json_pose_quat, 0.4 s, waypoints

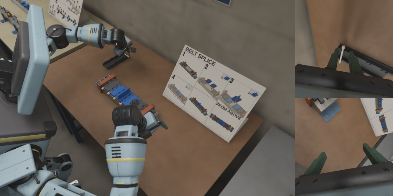R 533 -294 1040, 49 -4 -87, 86 -16 49, 100. L 708 333 944, 34 35 -88, -88 -20 -42, 26. Base. Camera 292 -673 1789, 32 56 -76, 87 -49 0
{"right": {"position": [0.533, -0.294, 1.040], "rotation": [0.178, 0.740, 0.622, 0.181], "gripper": 0.100}, "left": {"position": [0.708, 0.333, 0.944], "rotation": [0.247, -0.774, 0.581, -0.032], "gripper": 0.026}, "base": [0.000, 0.000, 0.000]}

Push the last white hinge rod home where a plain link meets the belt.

{"right": {"position": [0.532, -0.294, 1.040]}, "left": {"position": [0.712, 0.334, 0.941], "rotation": [0.249, -0.783, 0.569, -0.030]}, "base": [-0.001, 0.000, 0.000]}
